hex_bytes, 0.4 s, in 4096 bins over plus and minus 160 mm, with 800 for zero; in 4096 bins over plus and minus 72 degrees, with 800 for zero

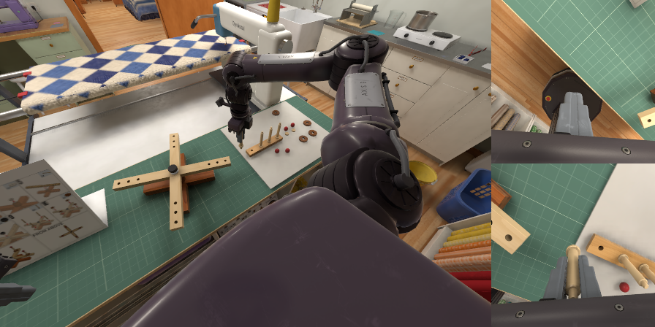R -19 503 495, 0 100 1, 43 0 90, 13. L -419 394 -19, 0 100 0, 27 0 96, 0. Base. Head -44 54. Camera 656, 0 81 58, 100 0 0

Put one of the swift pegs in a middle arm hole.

A203F169A8047FB7F3FF38047FB802800800800FFF800800800800800
